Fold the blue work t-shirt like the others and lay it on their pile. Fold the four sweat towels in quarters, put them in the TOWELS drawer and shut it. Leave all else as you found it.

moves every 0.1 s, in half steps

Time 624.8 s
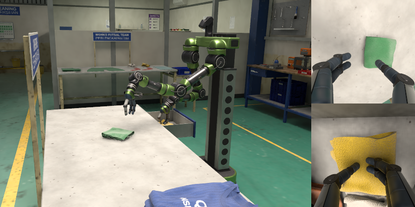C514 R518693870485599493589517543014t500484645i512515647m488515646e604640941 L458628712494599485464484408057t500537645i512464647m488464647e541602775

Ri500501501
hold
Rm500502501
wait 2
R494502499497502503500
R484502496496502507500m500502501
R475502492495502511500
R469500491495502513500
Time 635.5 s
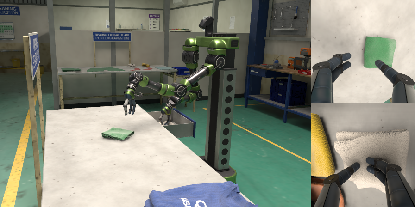C514 R520693862485599493590517540014t500484645i512515647m488515647e596642941 L458628712494599485464484408057t500537645i512464647m488464647e541602775

R486502548
R488502542
R491504537501498502500
R493504531
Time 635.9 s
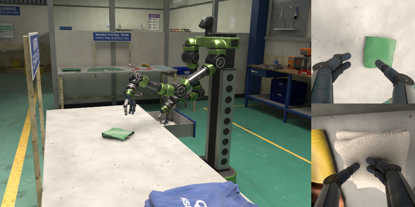C514 R518693869484598493590517541015t500484645i512515647m488515647e602641942 L458628712494599485464484408057t500537645i512464647m488464647e541602775

R495502521m500503500
R497502514
hold
hold
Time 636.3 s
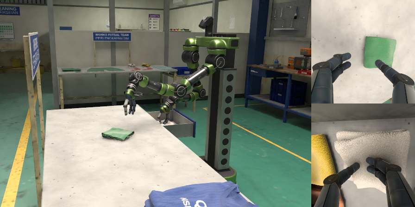C514 R517693871484598493589518541015t500484645i512515647m488515646e604640942 L458628712494599485464484408057t500537645i512464647m488464647e541602775

Rm500502501
hold
R501500502t500495500i500506500m500507501
R504484501500502500500t500487500i500516500m500517501
R504470501500506498500t500487500i500518500m500519500
R503468497499514498500i500517500m500518500
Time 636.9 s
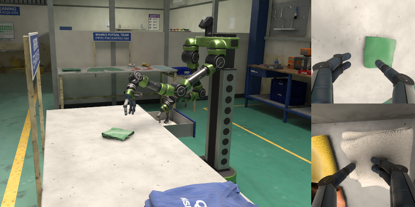C514 R517690871484599493590517539040t500472645i512529647m488530647e604640942 L458628712494599485464484408057t500537645i512464647m488464647e541602775

R501476494499524498500i500507500
R500486490499534496500t500499500i500498500m500498500
R501490486499540494500i500495500m500494500
R500494482500544492500i500495500m500493500
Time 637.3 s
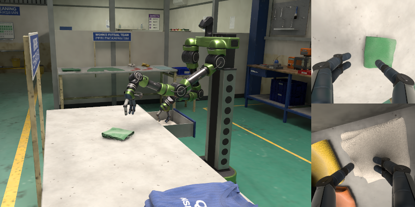C514 R517688869486599495597514520043t500470645i512530647m488531647e599642941 L458628712494599485464484408057t500537645i512464647m488464647e541602775

R499494479500546492500
R497496477500548492500
R495496476498548491500
R494496474498546491500m500499500
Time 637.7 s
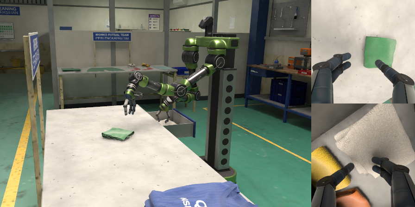C514 R517687865490600498599510492041t500470645i512528647m488529647e591645935 L458628712494599485464484408057t500537645i512464647m488464647e541602775

R494496472498546491500
R493498468500546490500
R492498465500546490500
R489498460500546490500
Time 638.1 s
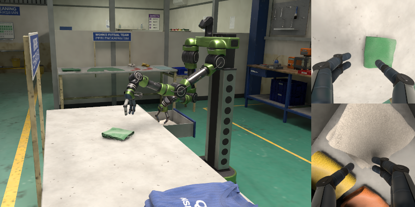C514 R515687859496600499594504465041t500470645i512528647m488528647e584647925 L458628712494599485464484408057t500537645i512464647m488464647e541602775

R489498460500546492500
R488498462499542494500
R492498465499538494500
R492498471499530494500
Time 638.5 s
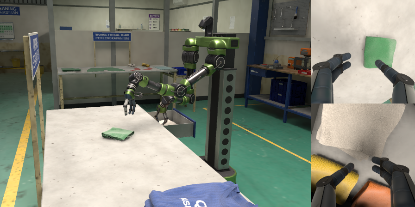C514 R513687853500600500582500443041t500470645i512528647m488528647e576648914 L458628712494599485464484408057t500537645i512464647m488464647e541602775

R495498478499522496500
R497498487499514498500
hold
hold
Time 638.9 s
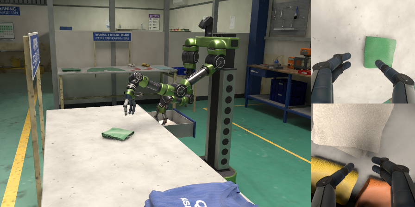C514 R513687850501600499577499437041t500470645i512528647m488528647e574647910 L458628712494599485464484408057t500537645i512464647m488464647e541602775

hold
R506504501t500499500i500502500m500502500
R510508500
R516516502
R518518500t500499500
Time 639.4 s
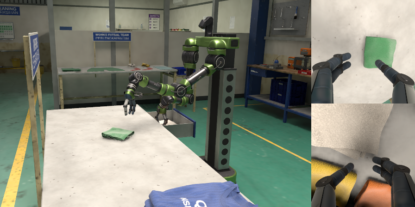C514 R514689850501600499577499437043t500470645i512530647m488530647e574648910 L458628712494599485464484408057t500537645i512464647m488464647e541602775

R516522502
R514524501
R510526502
R506526501
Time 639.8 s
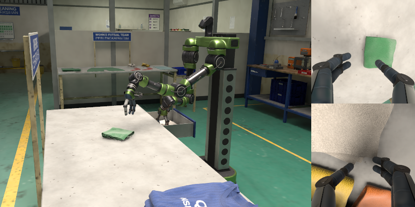C514 R517693850501600499577499437044t500469645i512530647m488530647e575648912 L458628712494599485464484408057t500537645i512464647m488464647e541602775

R504524501
R502518500
R502512500
hold
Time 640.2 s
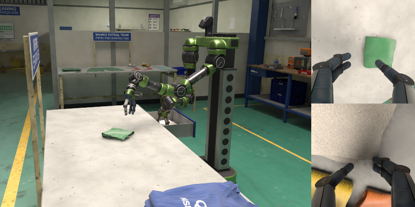C514 R517696850501600499577499437044t500469645i512530647m488530647e575648912 L458628712494599485464484408057t500537645i512464647m488464647e541602775

hold
hold
R501504502499500498500
R500506502497500495500
hold
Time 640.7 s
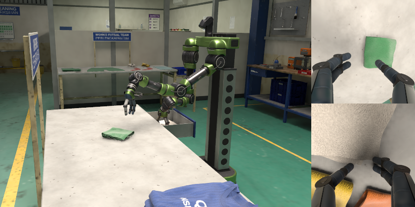C514 R517696850502600499577498436044t500470645i512530647m488530647e575648912 L458628712494599485464484408057t500537645i512464647m488464647e541602775

Rt500499501
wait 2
R500506502499502498500t500504501i500495500m500495500
R497506503499504498500
R497506505499508498500t500505500i500495500m500495500
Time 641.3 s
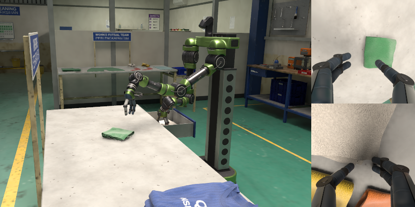C514 R516696850502600499577498436039t500471646i512527647m488527647e575648912 L458628712494599485464484408057t500537645i512464647m488464647e541602775

R497506505499508498500t500502500i500499500m500499500
R497506505498508500500t500510497i500492498m500492498
R497504505498508500500t500519494i500485496m500485496
Rt500523491i500482494m500482494
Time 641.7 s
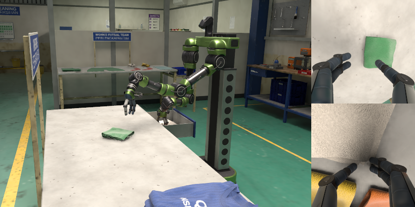C514 R515696851502600498573497432022t500481643i512520645m488519645e575648912 L458628712494599485464484408057t500537645i512464647m488464647e541602775

Rt500515494i500487496m500487496
R500500502t500504500i500495500m500495500
Rt500496504i500500502m500501502
Rt500494505i500502502m500504503
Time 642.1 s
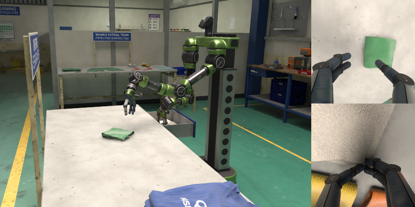C514 R515697851502600498573497431000t500493640i512510643m488508643e575648912 L458628712494599485464484408057t500537645i512464647m488464647e541602775

Rt500494504i500502502
Ri500502502m500503502
Rt500496503i500502502
Rt500496502m500502501
R502498500
R502494500m500501501
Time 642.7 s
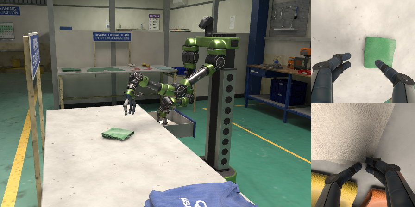C514 R515696851502600498573497431007t500488644i512512646m488513645e575648912 L458628712494599485464484408057t500537645i512464647m488464647e541602775

R501488502
R500480502i500501500
R501474502t500498501
R502472500
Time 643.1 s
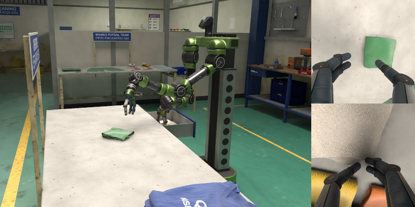C514 R515694851502600498573497431011t500486644i512513646m488513646e575648911 L458628712494599485464484408057t500537645i512464647m488464647e541602775

R502472500
R500470500
R500472502t500492500i500508500m500508500
R500476502t500491500i500509500m500509500
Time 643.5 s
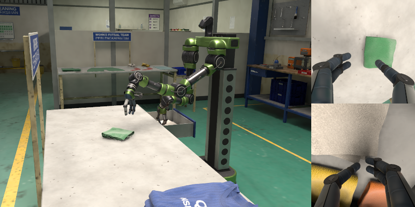C514 R515689851502600497573497431014t500484645i512515646m488514646e574648911 L458628712494599485464484408057t500537645i512464647m488464647e541602775

R501484502
hold
hold
hold
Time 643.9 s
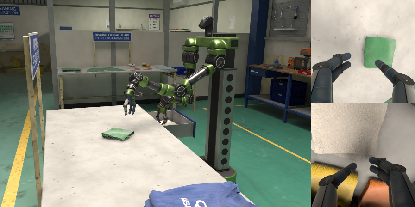C514 R515687851502600498573497431029t500476645i512522646m488522646e574648910 L458628712494599485464484408057t500537645i512464647m488464647e541602775

R498498508499506504500t500496500i500504500m500504500
R494498515498514510500t500488500i500513500m500513500
R492500527493522519500t500480500i500521500m500521500
R488500534490530524500t500480500i500520500m500520500
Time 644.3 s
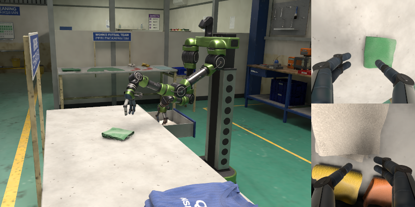C514 R514687853495600495566500425057t500462645i512536646m488536647e575648912 L458628712494599485464484408057t500537645i512464647m488464647e541602775

R487500538489532528500t500487500
R487500536491534529500
R488502534491534531500
R489504530489536530500
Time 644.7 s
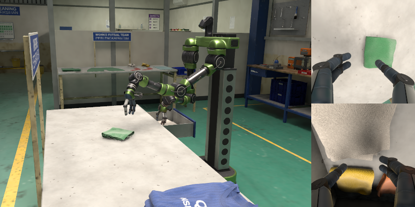C514 R511687859477597492549505413075t500453645i512546646m488545647e579648919 L458628712494599485464484408057t500537645i512464647m488464647e541602775

R491504529489536530500
R492504525489536528500
R495504521491534529500
R496506518491534529500
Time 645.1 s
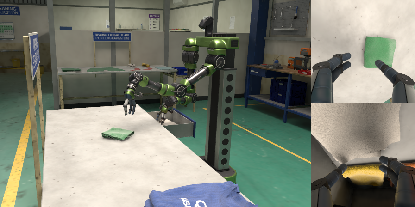C514 R509688863459591493529506404075t500453645i512546646m488546647e582647923 L458628712494599485464484408057t500537645i512464647m488464647e541602775

R497506514491534531500
R498508510489534528500
R501508506490530524500
R501512504493524519500
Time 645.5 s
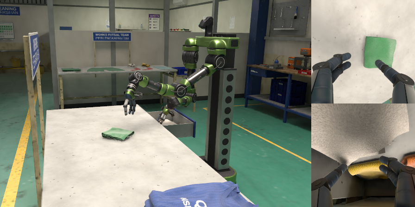C514 R508689865444583498509504400075t500453645i512546646m488546647e582647925 L458628712494599485464484408057t500537645i512464647m488464647e541602775

R501518502
R502524500499506506500
R502526500
R502522500
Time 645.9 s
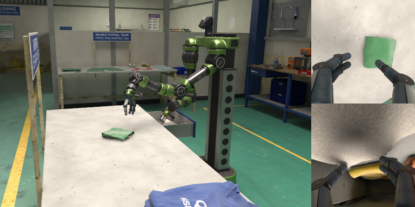C514 R508693865440580500505503400075t500453645i512546646m488546647e582647924 L458628712494599485464484408057t500537645i512464647m488464647e541602775

R501514502
hold
Rt500499500
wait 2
R500504500
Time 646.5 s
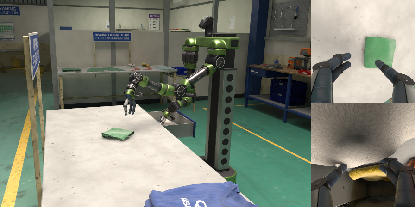C514 R508694865440580500505503400075t500453645i512546646m488546647e582647924 L458628712494599485464484408057t500537645i512464647m488464647e541602775

R500506500
R500506500498500500500t500499501i500501501
hold
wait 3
Rt500489500i500511500m500509500
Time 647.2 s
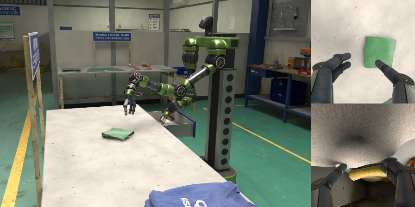C514 R508695865441580500504503400077t500453646i512546647m488546647e582647924 L458628712494599485464484408057t500537645i512464647m488464647e541602775

Rt500478499i500522499m500518500
R499502504500498500500t500475498i500525498m500517500
R501502504t500479497i500513499
R501502504498498500500t500487497i500502500
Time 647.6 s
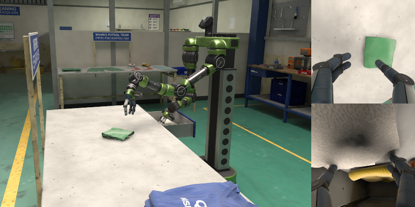C514 R508695865440580499505503400122t500427644i512569646m488563647e582647924 L458628712494599485464484408057t500537645i512464647m488464647e541602775

R501502502498498500500t500494498i500496500
Rt500499499i500496500m500501500
R501500502498498500500t500502500
Rt500504500i500498500
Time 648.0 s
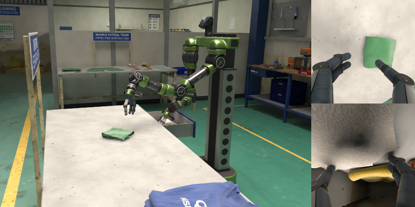C514 R508695865441581498506503400123t500425643i512565646m488564647e582647925 L458628712494599485464484408057t500537645i512464647m488464647e541602775

Rt500506501
R500500502498498500500t500506501
Rt500507502
Rt500507502
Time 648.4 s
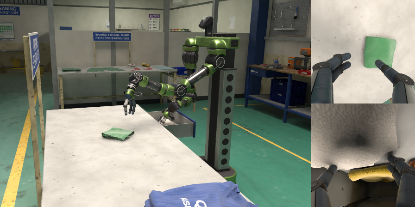C514 R508695865441581498507502400117t500431644i512564646m488564647e583647925 L458628712494599485464484408057t500537645i512464647m488464647e541602775

Rt500507502
Rt500506502
Rt500506502
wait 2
Rt500504501
R500498500498498500500 L501494502
R500488500e502486500 L501484502e496482499
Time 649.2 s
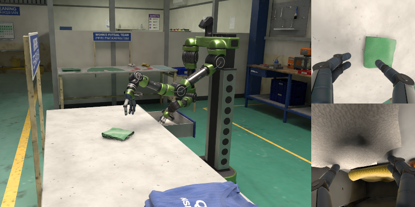C514 R508695865441581498508503400112t500435646i512564646m488564647e583647925 L458628712494599485464484408057t500537645i512464647m488464647e541602775

R500472500e502470500 L501468502e498464500
R502454500e500454500 L501450502e496448499
R501440502t500501501e500448500 L502438500e496440499
R501434502t500498500e500446500 L502432500e497438497
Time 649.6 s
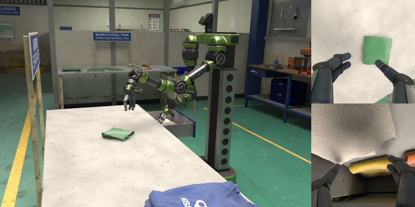C514 R508687865441581497508502400110t500438647i512564646m488564647e583641926 L458619712494599485464484408057t500537645i512464647m488464647e541595775

R501438502t500497499e500446498 L502438500e496440499
R502442500t500497499e499446498 L501442502e496442499
R502446500e499448498 L501446502e498444500
R502446500e499448498 L503446503e498444500
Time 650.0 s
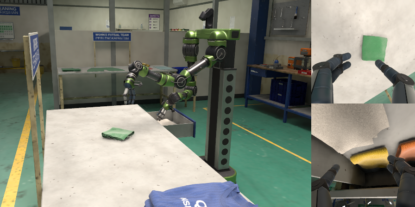C514 R508677865441581497508502400112t500435646i512564646m488564647e583631926 L458609712494599485464484408057t500537645i512464647m488464647e541585774

R501448502e499448498 L503446503e498444500
R501446502e499448498 L503446503e498444500
R500448502e499448498 L501448502e498444500
R500456500e499448498 L501456502e500446500
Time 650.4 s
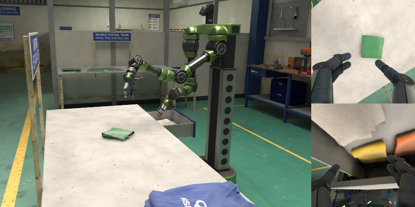C514 R508668865441581497508502400113t500435646i512564646m488564647e583622926 L458600712494599485464484408057t500537645i512464647m488464647e541576774

R500472500e499458498 L502470500e500458500
hold
hold
hold
hold
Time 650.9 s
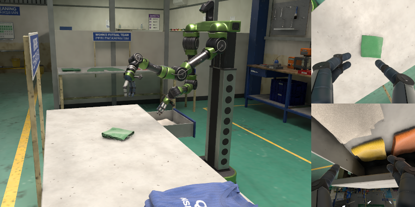C514 R508665865441581497508502400113t500435646i512564646m488564647e583617926 L458598712494599485464484408057t500537645i512464647m488464647e541572775

hold
R504500499500498498500t500508500i500491500m500492500
R507504496501496494500t500511500i500487500m500488500
R510510492504492491500t500511500i500487500m500488500
R511514488505490487500t500511500i500487500m500488500
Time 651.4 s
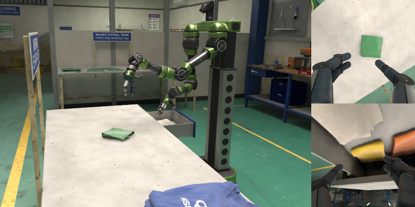C514 R509666864444582496510503401093t500444646i512553646m488554647e583617925 L458598712494599485464484408057t500537645i512464647m488464647e541572775

R514518485506486483500t500511500i500487500m500488500
R515520481505484479500t500511500i500487500m500488500
R517522481505484479500t500511500i500488500m500488500
R517522481505484479500t500512500i500488500m500488500
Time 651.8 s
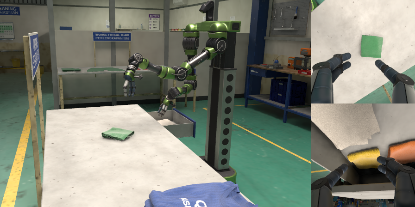C514 R511670861454588495519504402066t500457646i512539646m488541647e581617923 L458598712494599485464484408057t500537645i512464647m488464647e541572775

R517524481507484479500t500512500i500488500m500488500
R517522481507482479500t500512500i500495500m500489500
R517522479507482479500t500505500i500495500m500495500
R517522481505482479500i500499500m500499500
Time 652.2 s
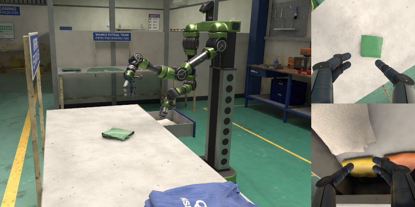C514 R514674858466594495530505405042t500470646i512529646m488529647e580618920 L458598712494599485464484408057t500537645i512464647m488464647e541572775

R517524481506484477500t500505498i500494499m500496499
R517522481506484477500t500502500i500498500m500498500
R517524481507484479500t500505499i500497500m500496499
R517522479507484479500t500500501i500501500m500500501
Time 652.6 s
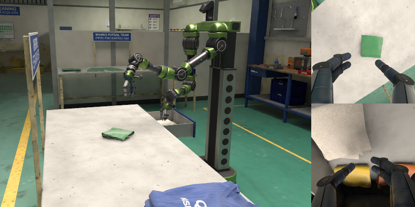C514 R517679854479598495540504408037t500473645i512526646m488526646e578618916 L458598712494599485464484408057t500537645i512464647m488464647e541572775

R517524479507484479500i500501500m500501500
R517522481505484479500m500501500
R514520483505484481500t500499500
R514518485504486482500
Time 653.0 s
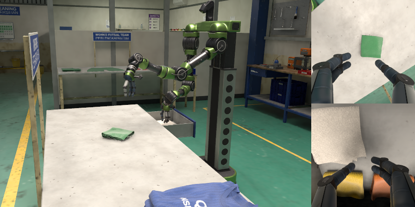C514 R520683851492600498549502413037t500472646i512527646m488527646e575617912 L458598712494599485464484408057t500537645i512464647m488464647e541572775

R511516486504488484500
R509512490503492488500
hold
R502502499500498498500
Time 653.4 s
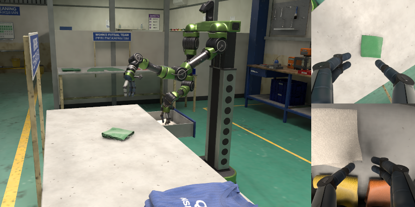C514 R522685849499600500554500416038t500472646i512527646m488527646e574617909 L458598712494599485464484408057t500537645i512464647m488464647e541572775

hold
hold
hold
R503502505504500501500
R502508509505500503500
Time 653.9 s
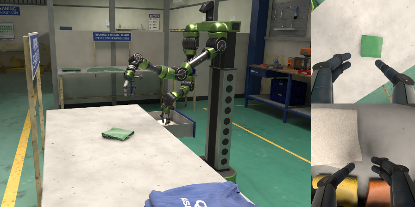C514 R522686849499600501554501416038t500472646i512527646m488527646e574617909 L458598712494599485464484408057t500537645i512464647m488464647e541572775

R503514515509500506500
R504518519512500509500
R504522519516500510500
R503524515516500510500
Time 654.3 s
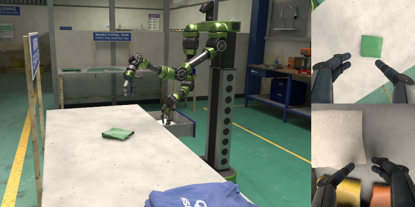C514 R522689852494599509554510416038t500472646i512527646m488527646e574617908 L458598712494599485464484408057t500537645i512464647m488464647e541572775

R502526509513500507500
R503524505507500506500
R501524502
R501522502
